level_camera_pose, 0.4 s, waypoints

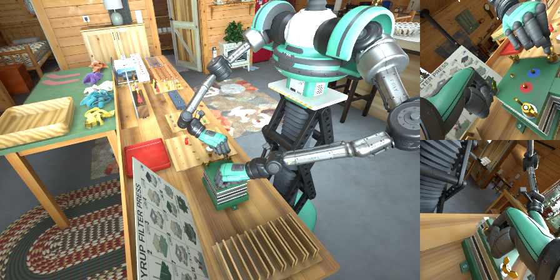R 28 601 727, 30 94 -14, 86 -33 -38, 0, tips 21 44 80, 18 47 124, 6 43 75, -10 40 66, -22 39 60. L 13 602 560, -34 94 8, 91 35 -23, 0, tips 21 -44 80, 18 -47 124, 7 -44 74, -10 -40 66, -22 -38 60. Base. Camera 719, -3 58 81, 100 5 0
R507650432530594486586467462000t500500500i500500500m500500500r500500500l500500500 L503650390466594508591535477000t500500500i500500500m500500500r500500500l500500500 B500500500

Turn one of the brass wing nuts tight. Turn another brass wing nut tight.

R514651433531594486586466463000i500499500r500499501 L496650388466594508591535478000t501500500i499500500l500500501
